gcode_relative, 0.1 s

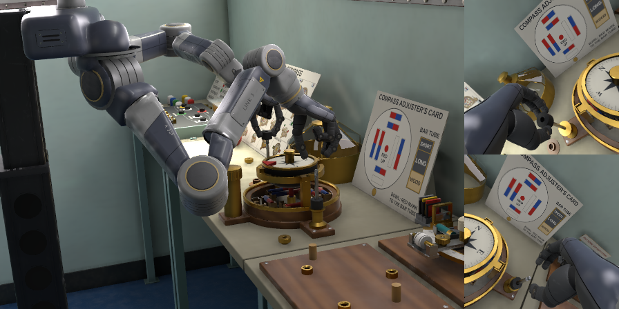R 499 -254 190, 0 0 -100, 100 2 0, 34, tips 15 22 124, 24 71 125, 6 72 125, -10 40 66, -21 39 59. L 493 60 168, 1 0 -100, -100 -1 -1, 20, tips 15 -29 124, 24 -64 125, 6 -65 125, -10 -43 56, -22 -42 51. Base. Camera -53 -1599 588, 25 93 -26, 96 -28 -6

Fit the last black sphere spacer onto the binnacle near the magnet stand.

T1 G91 G1 X0.0 Y0.0 Z0.0 A0.0 B0.0 C0.0 S34.2
T2 G91 G1 X0.3 Y0.1 Z-15.6 A0.0 B0.0 C0.0 S5.7
